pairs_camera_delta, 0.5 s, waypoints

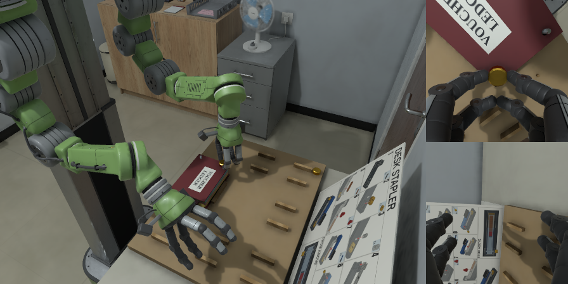R -10 229 659, 65 76 -4, -54 50 68, 114, tips 18 -65 147, 18 65 147, -18 65 147, -18 -65 146. L 48 57 975, 2 76 65, -29 -62 73, 21, tips 18 19 147, 18 -18 147, -18 -7 143, -18 7 143. Base. Camera 1619, -3 -76 -64

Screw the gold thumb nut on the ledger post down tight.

R: position x=+0 y=+1 z=+1 rotation rx=+0.1 ry=-0.1 rz=+0.1 thumb thumb_x=+0 thumb_y=-1 thumb_z=+0 index index_x=+0 index_y=-1 index_z=+0 middle middle_x=+0 middle_y=+0 middle_z=+0 ring ring_x=+0 ring_y=+0 ring_z=+0 | L: position x=-5 y=+12 z=-14 rotation rx=+1.1 ry=+50.3 rz=+43.2 grip=-15 thumb thumb_x=+0 thumb_y=-10 thumb_z=-3 index index_x=+0 index_y=+14 index_z=-5 middle middle_x=+0 middle_y=+1 middle_z=+0 ring ring_x=+0 ring_y=-1 ring_z=+0 | base forward=+0 left=+0 turn_left=+0.0
